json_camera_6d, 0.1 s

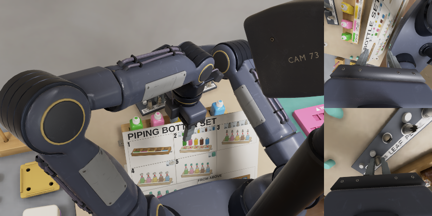R -8 -37 1204, -5 63 78, 97 22 -11, 18. L 48 50 772, -5 63 78, 49 70 -53, 55. Base. Camera 951, 5 -63 -78
{"right": {"position": [-0.008, -0.037, 1.204], "rotation": [0.240, -0.747, 0.620, 0.969, 0.220, -0.111], "gripper": 0.018}, "left": {"position": [0.048, 0.050, 0.772], "rotation": [0.871, -0.351, 0.343, 0.488, 0.696, -0.526], "gripper": 0.055}, "base": [0.000, 0.000, 0.000]}

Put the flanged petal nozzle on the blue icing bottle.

{"right": {"position": [-0.005, -0.043, 1.195], "rotation": [0.232, -0.752, 0.617, 0.971, 0.216, -0.102], "gripper": 0.000}, "left": {"position": [0.048, 0.050, 0.772], "rotation": [0.871, -0.351, 0.344, 0.488, 0.696, -0.526], "gripper": 0.055}, "base": [0.000, 0.000, 0.000]}
